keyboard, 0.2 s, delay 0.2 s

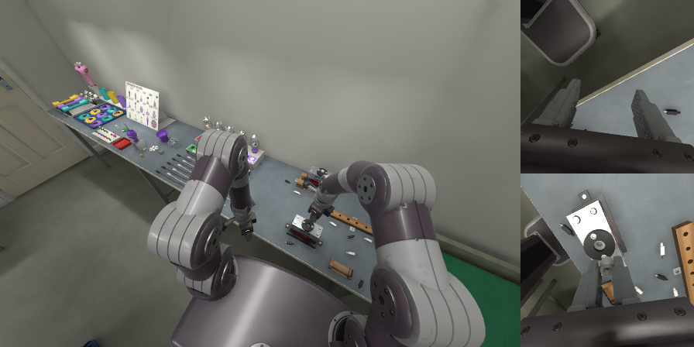R 234 682 343, 0 100 -1, 71 1 70, 19. L -62 738 308, 0 100 0, -31 0 95, 70. Base. Camera 867, 0 76 65, 100 0 0

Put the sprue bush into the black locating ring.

R> a1 f4 x18
